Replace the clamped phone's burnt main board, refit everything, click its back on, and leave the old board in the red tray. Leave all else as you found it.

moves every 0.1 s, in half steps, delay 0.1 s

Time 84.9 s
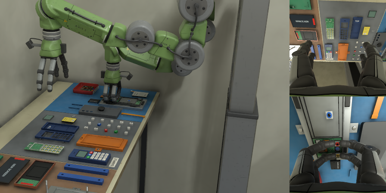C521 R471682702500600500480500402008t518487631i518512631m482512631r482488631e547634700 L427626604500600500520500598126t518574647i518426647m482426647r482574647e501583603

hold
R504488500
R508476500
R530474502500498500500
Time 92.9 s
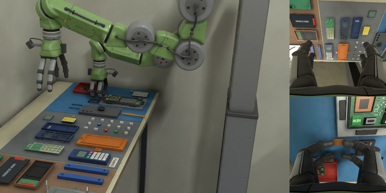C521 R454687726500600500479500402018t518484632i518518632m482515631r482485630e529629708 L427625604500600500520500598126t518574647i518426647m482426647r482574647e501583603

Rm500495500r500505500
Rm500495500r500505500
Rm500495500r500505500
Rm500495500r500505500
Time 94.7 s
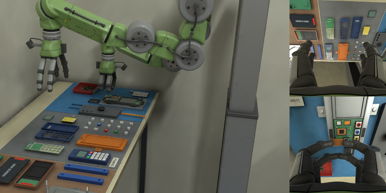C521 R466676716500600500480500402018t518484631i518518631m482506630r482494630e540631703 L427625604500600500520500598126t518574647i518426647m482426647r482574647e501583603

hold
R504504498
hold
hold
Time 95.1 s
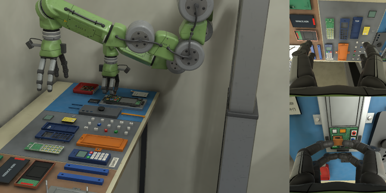C521 R468678713500600500480500402018t518484631i518518631m482506630r482494630e543632702 L426626604500600500520500598126t518574647i518426647m482426647r482574647e501583603

R504506500
R502514500500498500500
R502516502
R502514500
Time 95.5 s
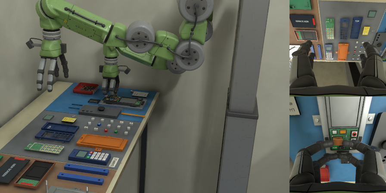C521 R469680713500600500481500402018t518484631i518518631m482506630r482494630e543633702 L427625604500600500520500598126t518574647i518426647m482426647r482574647e501583603

R502510502500500502500
R502508500
R502504500
hold
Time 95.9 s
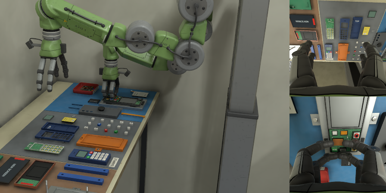C521 R468682713500600500481500402018t518484631i518518631m482506630r482494630e544633702 L426626604500600500520500598126t518574647i518426647m482426647r482574647e501583603

hold
hold
hold
Rt500502499i500496499m500498499r500502499
R502500500t500500501i500499500m500499500r500501500
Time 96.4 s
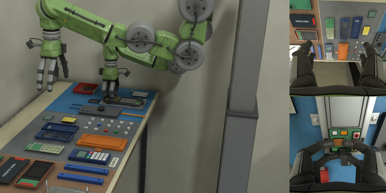C521 R468682713500600500481500402018t518484631i518518631m482506631r482493630e544633702 L427625604500600500520500598126t518574647i518426647m482426647r482574647e501583603

Rt500499500i500501500m500501500r500499500
Rt500498500i500502500m500502500r500498500
Rt500497500i500503500m500502500r500498500
Rt500496500i500504500m500503500r500497500
Rt500494500i500507500m500510500r500490500
Rt500497500i500507500m500511500r500490500
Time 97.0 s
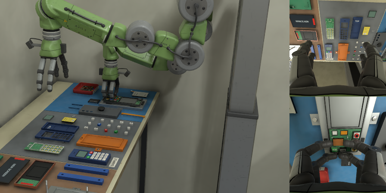C521 R468682713500600500481500402024t518481631i518521631m482509631r482491630e544633702 L427626604500600500520500598126t518574647i518426647m482426647r482574647e501583603

Rt500503500i500503500m500506500r500495500
R504490500t500500499i500507500m500507500r500494500
R506474502t500494499i500513500m500510500r500490500
R524466516t500487501i500516508m500515501r500484501
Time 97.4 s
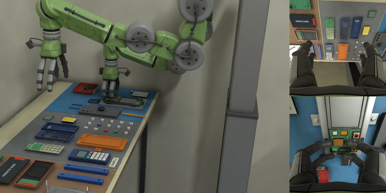C521 R469681713500600500481500402031t518480631i518527630m482519631r482482630e544633702 L427626604500600500520500598126t518574647i518426647m482426647r482574647e501583603

R552470538t500487504i500511510m500514504r500485504
R576480555i500503507
R589490565i500497500
R591498567i500495496
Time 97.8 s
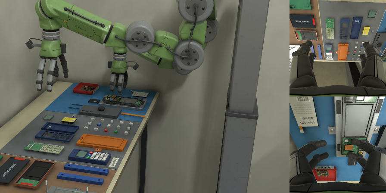C521 R480676721499600500481500402058t518466634i518539639m482533634r482466634e551633702 L427626604500600500520500598126t518574647i518426647m482426647r482574647e501583603

R591502567i500496495
R578510557i500498497
R564522545502502498500
R542530530
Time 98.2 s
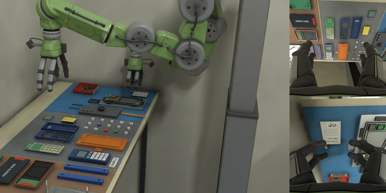C521 R497677734499600499481499402053t518465634i518534634m482534634r482465634e563633700 L427625604500600500520500598126t518574647i518426647m482426647r482574647e501583603

R520530514
R504522504
hold
hold
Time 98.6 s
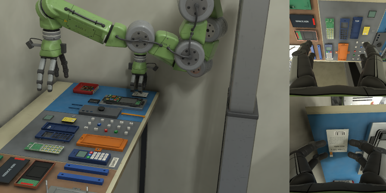C521 R501682737500600500480500402053t518465634i518534634m482534634r482465634e566634698 L427625604500600500520500598126t518574647i518426647m482426647r482574647e501583603

hold
R504514498
R504526498
R502526500
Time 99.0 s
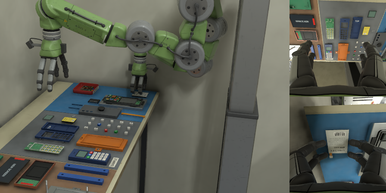C521 R501684737500600500480500402053t518465634i518534634m482534634r482465634e566634698 L427625604500600500520500598126t518574647i518426647m482426647r482574647e501583603

R500516500
R500508502
R502504500
hold
hold
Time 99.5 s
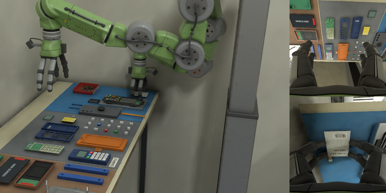C521 R501687737500600500480500402053t518465634i518535634m482535634r482465634e566635697 L427625604500600500520500598126t518574647i518426647m482426647r482574647e501583603

Rt500504499i500493498m500493498r500507498
hold
R504496500
R504484500
R502466496t500503500
R498444492i500495499r500506499
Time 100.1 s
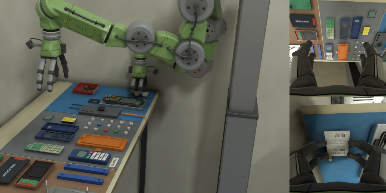C521 R501685737500600500480500402048t518467634i518532633m482532633r482467633e566635697 L427626604500600500520500598126t518574647i518426647m482426647r482574647e501583603

R488444470t500504499i500494499m500494499r500507498
R475464434t500505499i500493499m500493499r500508498
R463482408t500506498i500492498m500492498r500509498
R459494398t500507498i500491497m500491497r500510497
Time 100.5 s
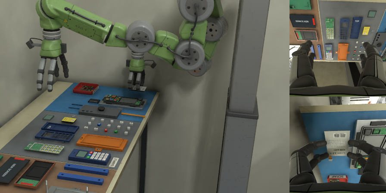C521 R497676728500600501480501402049t518467634i518532634m482532634r482468633e566633698 L427625604500600500520500598126t518574647i518426647m482426647r482574647e501583603

R461500404i500489497m500489497r500511497
R467504416t500508498m500488497
R475506438i500487496m500487496r500513496
R486510460t500509497m500486496r500514496
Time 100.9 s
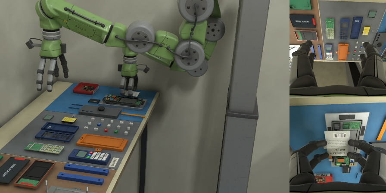C521 R489676709500600501480501402049t518467634i518532634m482532634r482468634e563634699 L426626604500600500520500598126t518574647i518426647m482426647r482574647e501583603

R494510478t500510496i500486495m500485495r500515495
Rt500511496i500485495
Ri500484494m500483494r500517494
Rt500512496i500483494
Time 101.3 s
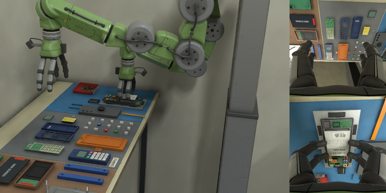C521 R487678705500600501480501402049t518467634i518532634m482532634r482468634e562634699 L427625604500600500520500598126t518574647i518426647m482426647r482574647e501583603

Rt500513495i500482493m500481493r500518493
R502504500i500481493r500519493
R502510500t500514494i500480492m500480492r500520492
R500514500
R502512500
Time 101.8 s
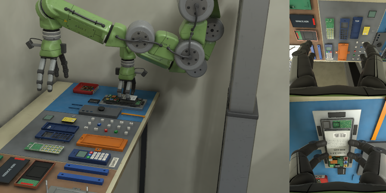C521 R487679705500600500480500402049t518467634i518532634m482532634r482468634e562635699 L427626604500600500520500598126t518574647i518426647m482426647r482574647e501583603

R502510500
R502510500
hold
R502502500
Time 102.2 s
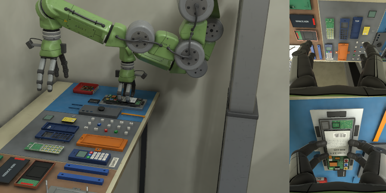C521 R487682705500600500480500402049t518467634i518532634m482532634r482468634e563635699 L427625604500600500520500598126t518574647i518426647m482426647r482574647e501583603

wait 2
Rt500507498i500489497m500489497r500511497
R502500500t500501500i500499500m500499500r500501500
Rt500499502i500501502m500501502r500499502
R502498500
R502492500t500499501
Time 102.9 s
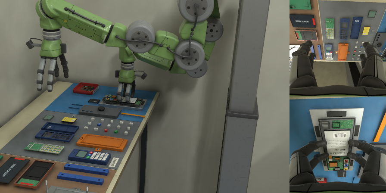C521 R487682705500600500480500402049t518467635i518532634m482532635r482468635e562635699 L427625604500600500520500598126t518574647i518426647m482426647r482574647e501583603

R502486500
R502486502t500499500i500500499m500500499r500500499
Ri500501499m500501499r500499499
R502498500
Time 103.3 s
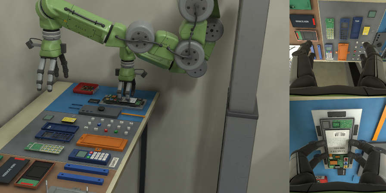C521 R487679705500600500480500402051t518466636i518533635m482533635r482467635e562635699 L427626604500600500520500598126t518574647i518426647m482426647r482574647e501583603

Rt500499499i500502500m500502500r500498500
R502498498t500501496i500499496m500499496r500501496
R506488490t500508495i500493496m500493496r500507496
R510478476t500512496i500489496m500489496r500511496
R518480446i500489499m500489499r500511499
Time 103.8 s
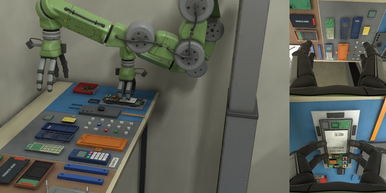C521 R488678704500600500480500402045t518470632i518531631m482531632r482470631e562635699 L427626604500600500520500598126t518574647i518426647m482426647r482574647e501583603

R525486418i500489499m500489499r500511499
R531494400t500504500i500495500m500495500r500505500
R533502396498498500500t500504500i500495500m500495500r500505500
R529514408t500502500i500496500m500496500r500504500
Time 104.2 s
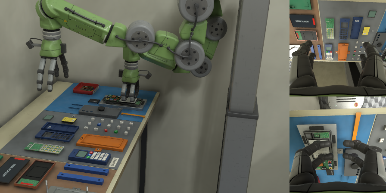C521 R493676687500600501480501402025t518478631i518520630m482520631r482480630e565634699 L427625604500600500520500598126t518574647i518426647m482426647r482574647e501583603

R521524430t500502500i500496500m500496500r500504500
R512530462t500503500
R506530486t500504500
R502518498t500502499i500495498m500495498r500505498
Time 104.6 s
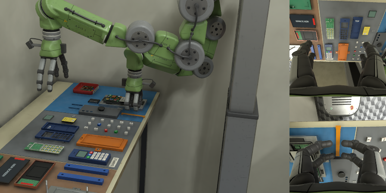C521 R496681674500600501481501402018t518482631i518516631m482516631r482484631e566636700 L427626604500600500520500598126t518574647i518426647m482426647r482574647e501583603

Rt500501500i500499500m500499500r500501500
Rt500502499i500496498m500496498r500504498
Rt500501500i500502501m500502501r500498501
R502500500t500501500
R502508502500506500500
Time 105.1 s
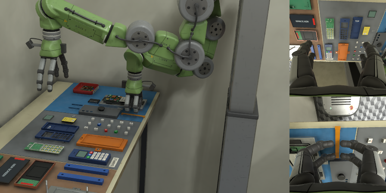C521 R496682674500600500481500402012t518485630i518513629m482513630r482487629e567636701 L427625604500600500520500598126t518574647i518426647m482426647r482574647e501583603

R502516502500510500500
R502518502
R502514500
R502514500
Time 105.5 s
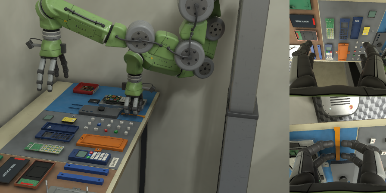C521 R496685674500600500477500403015t518485630i518515630m482515631r482485630e567636701 L427626604500600500520500598126t518574647i518426647m482426647r482574647e501583603

R502512500
R502506500
R502502502
hold
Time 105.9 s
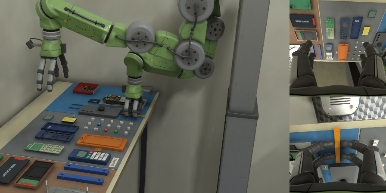C521 R496688674500600500477500403015t518485630i518515630m482515631r482485630e568636701 L427625604500600500520500598126t518574647i518426647m482426647r482574647e501583603

hold
Rt500503500i500497500m500497500r500503500
Rt500505500i500495500m500495500r500505500
Rt500505500m500495500
Rt500504500i500495500m500495500r500505500
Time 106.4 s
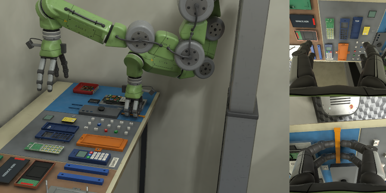C521 R496688674500600500477500403008t518488630i518512631m482512631r482488631e568636701 L427626604500600500520500598126t518574647i518426647m482426647r482574647e501583603

Rt500499500i500499500m500499500r500501500
Rt500500499i500497498m500497498r500503498
R502500500t500501498i500495497m500495497r500505497
R502490500
